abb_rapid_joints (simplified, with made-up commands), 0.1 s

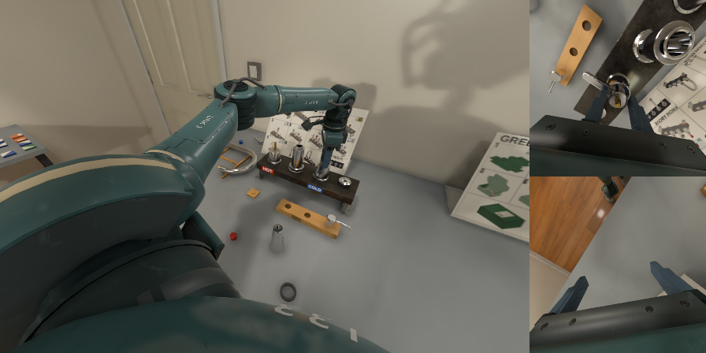R joints 138 55 -112 95 -62 106 -117, 418 -308 394, 0 1 -100, 42 91 1, 110. L joints 97 36 -103 59 -81 85 150, 597 304 165, 0 0 -100, 79 62 0, 38. Torso joints 455. Base. Head 47 40. Camera 87 62 532, 52 56 -64, 73 -68 0
T_ROB_R: MoveAbsJ [138.4,55.2,-112.1,94.9,-61.6,106.0,-116.7], v10, fine, tool0;
T_ROB_R: g_MoveTo 110.0;
T_ROB_L: MoveAbsJ [96.5,36.1,-102.9,58.6,-80.8,85.0,149.6], v10, fine, tool0;
T_ROB_L: g_MoveTo 37.8;
Set_torso [454.5];
Set_base [0.0,0.0,0.0];
Set_head [47.2,40.1];

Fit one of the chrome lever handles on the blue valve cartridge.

T_ROB_L: g_MoveTo 44.3;
Set_base [-0.2,0.1,0.0];
Set_head [47.0,40.1];
